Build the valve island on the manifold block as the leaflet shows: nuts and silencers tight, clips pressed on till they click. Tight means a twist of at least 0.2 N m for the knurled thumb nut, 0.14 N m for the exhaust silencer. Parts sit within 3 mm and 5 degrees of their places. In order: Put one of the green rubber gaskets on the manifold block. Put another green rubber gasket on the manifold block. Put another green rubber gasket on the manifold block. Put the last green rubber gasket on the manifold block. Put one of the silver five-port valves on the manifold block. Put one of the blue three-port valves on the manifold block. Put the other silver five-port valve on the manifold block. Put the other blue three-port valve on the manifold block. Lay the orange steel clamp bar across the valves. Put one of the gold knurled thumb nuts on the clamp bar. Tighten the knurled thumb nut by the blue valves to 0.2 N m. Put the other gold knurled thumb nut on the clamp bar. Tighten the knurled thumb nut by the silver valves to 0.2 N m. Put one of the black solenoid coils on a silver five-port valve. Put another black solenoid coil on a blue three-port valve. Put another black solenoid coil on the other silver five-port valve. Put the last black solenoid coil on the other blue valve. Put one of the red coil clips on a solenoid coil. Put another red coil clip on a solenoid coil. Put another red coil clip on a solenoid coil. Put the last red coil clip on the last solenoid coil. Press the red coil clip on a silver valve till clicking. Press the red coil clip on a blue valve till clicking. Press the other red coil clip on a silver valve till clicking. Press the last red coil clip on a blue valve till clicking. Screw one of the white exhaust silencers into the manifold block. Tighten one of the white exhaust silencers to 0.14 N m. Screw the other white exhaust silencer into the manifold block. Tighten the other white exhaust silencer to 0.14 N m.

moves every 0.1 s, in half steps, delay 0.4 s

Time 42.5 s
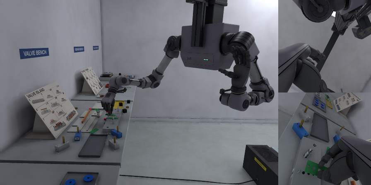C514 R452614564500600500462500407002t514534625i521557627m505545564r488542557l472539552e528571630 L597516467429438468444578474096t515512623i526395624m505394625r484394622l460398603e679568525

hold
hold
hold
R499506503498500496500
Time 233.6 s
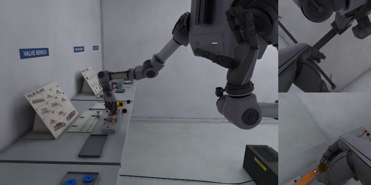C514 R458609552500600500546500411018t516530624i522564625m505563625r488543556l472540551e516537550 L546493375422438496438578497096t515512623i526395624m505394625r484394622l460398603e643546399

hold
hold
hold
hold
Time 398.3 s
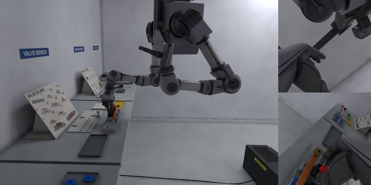C514 R453610565500600501498501400025t515528624i522567625m505569625r488542560l473538554e529562601 L511493460422438496438578496096t515512623i526395624m505394625r484394622l460398603e608546484

R500492500r500499501
hold
hold
R491502500498500501500t500503500i500497500m500496500
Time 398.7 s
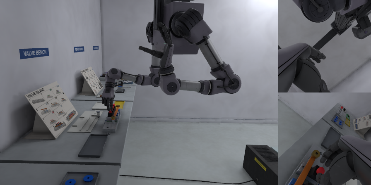C514 R453605565500600501498501400025t515527624i522567625m505567625r489541565l473538559e529562601 L511493460422438496438578496096t515512623i526395624m505394625r484394622l460398603e608546484

R483502502497500499500t500504500i500495500m500495500
R486502503m500495500
Rt500504500i500495500m500494500
Ri500495500m500495500
Rt500503500i500495500m500494500
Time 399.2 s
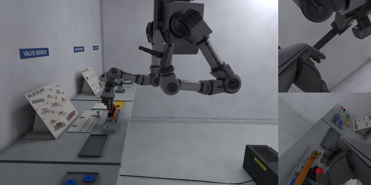C514 R452605565500600501498501400024t515528624i522566625m505566626r489540566l473538559e528562602 L511493460422438496438578496096t515512623i526395624m505394625r484394622l460398603e608546484

Rt500504500i499495500m500494500
Ri499495500m500494500
R500506500t500504501i499494500m500495500
R500514500t500504500
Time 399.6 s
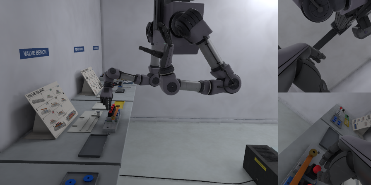C514 R451606565500600500498500400012t515532624i522560625m505559626r489540566l473538559e526562603 L511493460422438496438578496096t515512623i526395624m505394625r484394622l460398603e608546484

R500514500t500505500
R500512500t500505499
Rt501510497i500495498m500495497r500500499
Rt501514495i499494497m500493496r500500497l500500497
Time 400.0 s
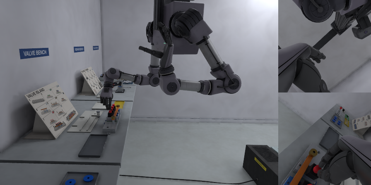C514 R451606565500600500498500400002t515536624i521554626m505552626r489540566l473538559e526562603 L511493460422438496438578496096t515512623i526395624m505394625r484394622l460398603e608546484

R502502504t500504498i500498499m500498499
R502492508r500500497
R503486526t501503499r500500497l500500498
R502486545r500501498l500501498
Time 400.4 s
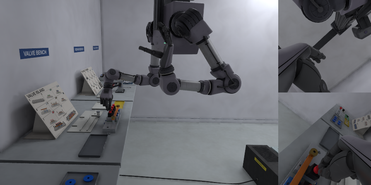C514 R450607565500600499498499400000t515540625i521550625m505550625r489540566l473538559e526562602 L511493460422438496438578496096t515512623i526395624m505394625r484394622l460398603e608546484

R502496554r500501498
R500504550
R501512531
R500514509
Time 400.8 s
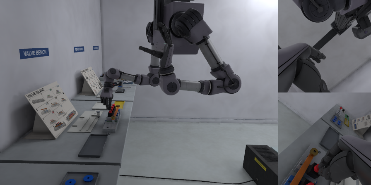C514 R451606567500600500498500400000t515540624i521551625m505549625r489540562l473538556e527562606 L511493460422438496438578496096t515512623i526395624m505394625r484394622l460398603e608546484

R499514498
R500512500
R501510502t500504499i500499500
hold
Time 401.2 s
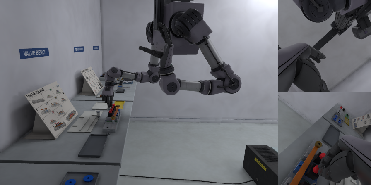C514 R451606577500600500498500400000t515540624i521551625m505549625r488541560l473539555e526559619 L511493460422438496438578496096t515512623i526395624m505394625r484394622l460398603e608546484

R501500502
R501492506t501504498i500501500
R501486522
R501486543
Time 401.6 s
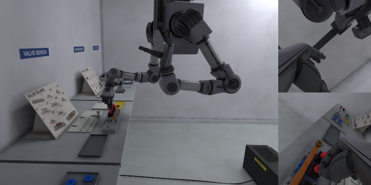C514 R451607577500600499498499400000t515539624i521549625m505549625r488541560l473539555e526559619 L511493460422438496438578496096t515512623i526395624m505394625r484394622l460398603e608546484

R501496556
R502504554
R503512530
R500516509t501504500i500497500
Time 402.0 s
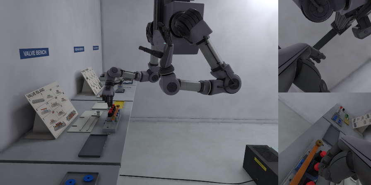C514 R451605580500600500498500400000t515540624i521551625m505549625r488541560l473539555e526558623 L511493460422438496438578496096t515512623i526395624m505394625r484394622l460398603e608546484

R499514498
R500510500
R500510500
Rt500505498i500500499
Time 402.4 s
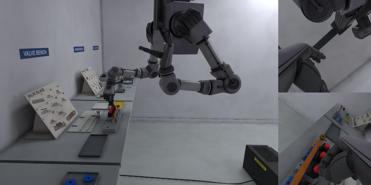C514 R451607589500600500498500400000t515540623i521551625m505549625r488541560l473539555e526552636 L511493460422438496438578496096t515512623i526395624m505394625r484394622l460398603e608546484

R500502500r500500501
R501492506i500501500
R500486525
R500486546
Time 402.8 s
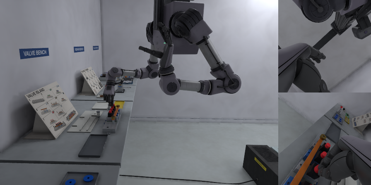C514 R451607589500600500498500400000t515539625i520548625m505549625r488541560l473539555e526553635 L511493460422438496438578496096t515512623i526395624m505394625r484394622l460398603e608546484

R502496554
R502504549
R501512531
R501514511t501504499i500497499
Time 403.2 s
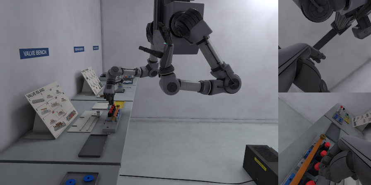C514 R451605593500600500498500400000t514541624i521551626m505549625r489541561l473539555e525550639 L511493460422438496438578496096t515512623i526395624m505394625r484394622l460398603e608546484

R502514499
R500512500
hold
R501510502
